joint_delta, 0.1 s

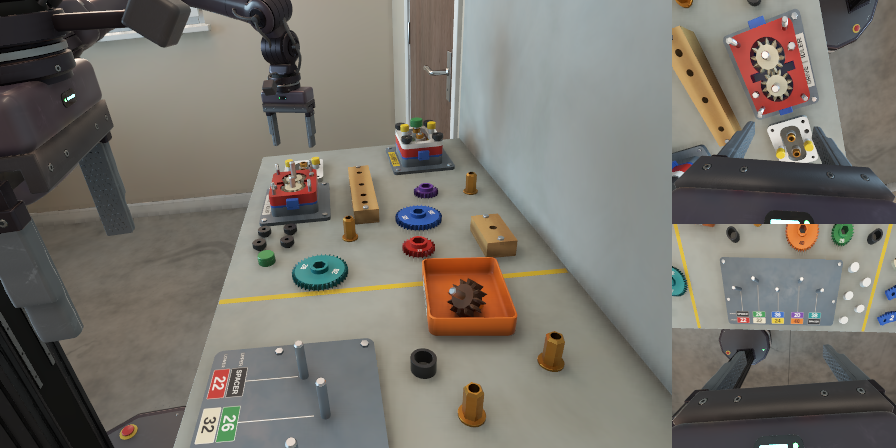R joints 14 137 -9 117 -74 44 113, 340 -436 314, 0 0 -100, 0 -100 0, 110. L joints 116 54 -126 97 -74 14 11, 494 321 127, 0 0 -100, -87 49 0, 82. Torso joints 765. Base. Camera 483 -712 470, 8 87 -49, 99 -14 -9

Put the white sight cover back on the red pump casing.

R500501500500500501499500 L514528464436501511519528 B500500500
